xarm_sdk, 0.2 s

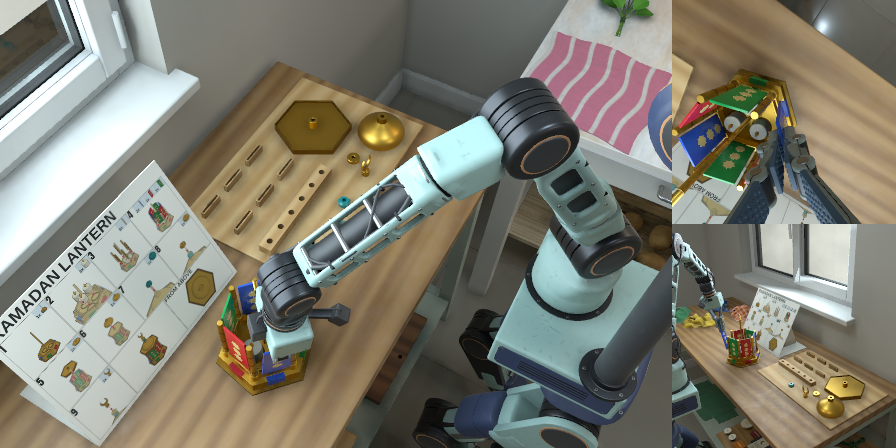R 399 357 182, 17 -7 -98, -74 65 -17, 3. Base. Camera 70 757 1242, 29 -51 -81, -87 -50 1
arm.set_servo_cartesian([398.7, 357.3, 182.5, -170.1, 3.4, -131.1])
arm.set_gripper_position(16)
base.move(0.0, 0.0, 0.0)

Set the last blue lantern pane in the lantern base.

arm.set_servo_cartesian([405.2, 354.1, 178.5, -170.1, 3.4, -131.0])
arm.set_gripper_position(3)
base.move(0.0, 0.1, 0.0)
